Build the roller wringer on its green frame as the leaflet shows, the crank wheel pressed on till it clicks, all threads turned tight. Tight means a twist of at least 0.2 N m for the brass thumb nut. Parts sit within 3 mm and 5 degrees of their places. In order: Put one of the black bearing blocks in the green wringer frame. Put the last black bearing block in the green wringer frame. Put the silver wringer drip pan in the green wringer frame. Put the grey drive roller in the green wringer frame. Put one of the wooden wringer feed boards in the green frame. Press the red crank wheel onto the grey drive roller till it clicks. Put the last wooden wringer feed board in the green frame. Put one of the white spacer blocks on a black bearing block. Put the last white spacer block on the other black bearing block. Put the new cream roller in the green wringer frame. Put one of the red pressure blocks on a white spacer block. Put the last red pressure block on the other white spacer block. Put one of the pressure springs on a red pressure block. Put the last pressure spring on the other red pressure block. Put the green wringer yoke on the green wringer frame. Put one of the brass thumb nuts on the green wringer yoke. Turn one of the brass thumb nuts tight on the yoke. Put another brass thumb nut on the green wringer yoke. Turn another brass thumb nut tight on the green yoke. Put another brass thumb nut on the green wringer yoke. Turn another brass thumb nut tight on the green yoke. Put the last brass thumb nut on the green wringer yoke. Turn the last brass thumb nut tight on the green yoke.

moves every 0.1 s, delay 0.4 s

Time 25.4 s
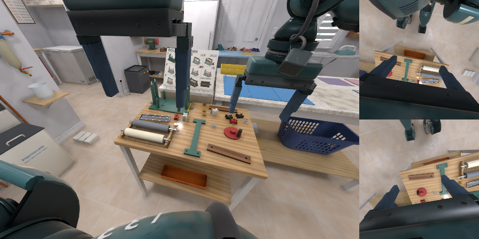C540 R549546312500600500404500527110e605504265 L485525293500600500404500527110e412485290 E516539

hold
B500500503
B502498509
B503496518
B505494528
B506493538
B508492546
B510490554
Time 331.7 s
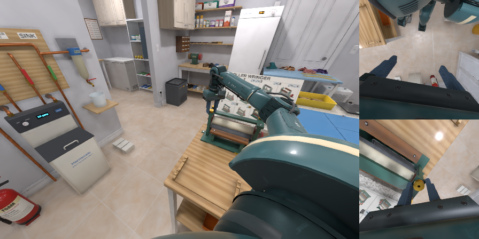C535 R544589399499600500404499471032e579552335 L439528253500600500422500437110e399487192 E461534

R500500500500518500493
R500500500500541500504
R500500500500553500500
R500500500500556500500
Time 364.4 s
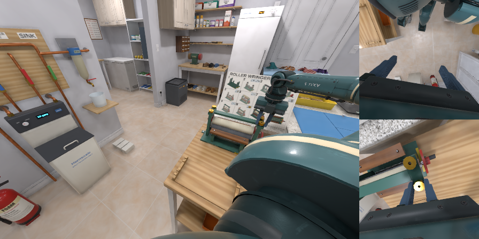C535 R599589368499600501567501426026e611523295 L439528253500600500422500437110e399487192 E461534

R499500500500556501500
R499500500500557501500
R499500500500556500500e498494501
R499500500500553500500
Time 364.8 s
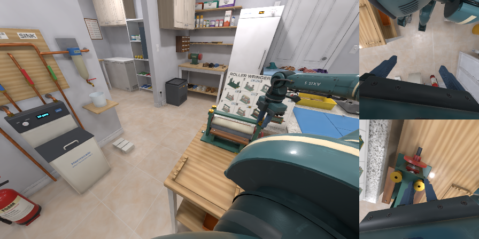C535 R599589368499600501491501400026e610521295 L439528253500600500422500437110e399487192 E461534

R499500500500534501500
hold
hold
hold
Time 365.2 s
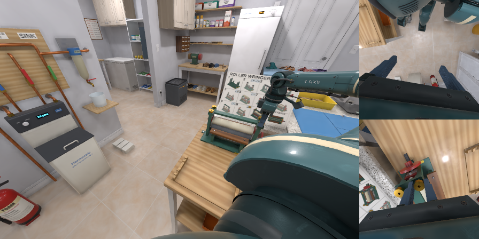C535 R599590368499600500421500439026e609519296 L439529253500600500422500437110e399487192 E461534

R499500500500500500510
R499500500500500500508
hold
hold
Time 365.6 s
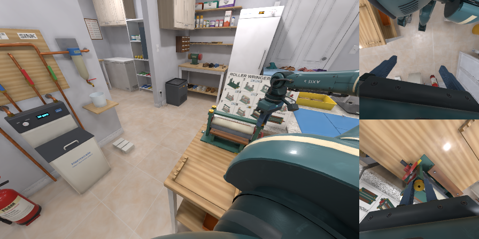C535 R599590368499600500410499456026e609518296 L439529253500600500422500437110e398487192 E461534

R501500500500487500500
R501500500500465500500
R500500500500450500500e503508499
R500500500500445500500
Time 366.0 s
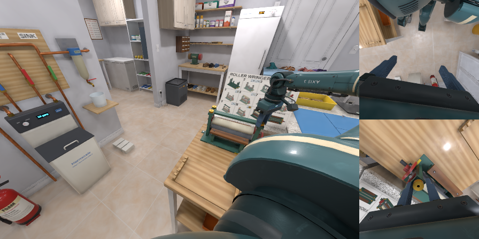C535 R598590368499600500410499457034e609518296 L439529253500600500422500437110e399487192 E461534

R500500500500443500500
R500500500500443499500e503508499
R500500500500444499500
R500500500500444500500
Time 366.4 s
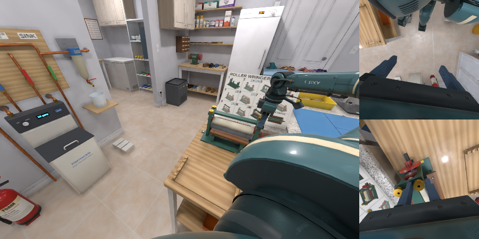C535 R598590368498600501452500412034e610520295 L439529253500600500422500437110e399487192 E461534

R500500500500443500500
R500500500500443500500e502507499
R500500500500443500500
R500500500500443500500
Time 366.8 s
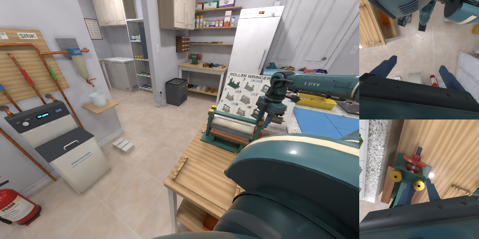C535 R598590368498600500533501405034e611523295 L439529253500600500422500437110e399487192 E461534

R500500500500443500500
R500500500500443500500e502506499
R500500500501443500500
R500500500501443500500
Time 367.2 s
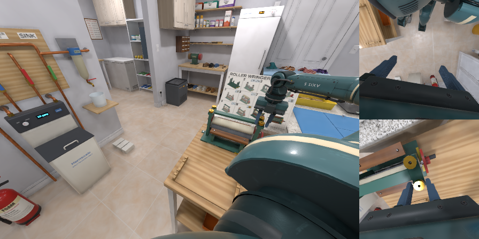C535 R598589368498600500592502461034e611525295 L439528253500600500422500437110e399487192 E461534

R500501500500444499500
R500500500500444499500e501506501
R500500500500443500500
R500500500500443500500
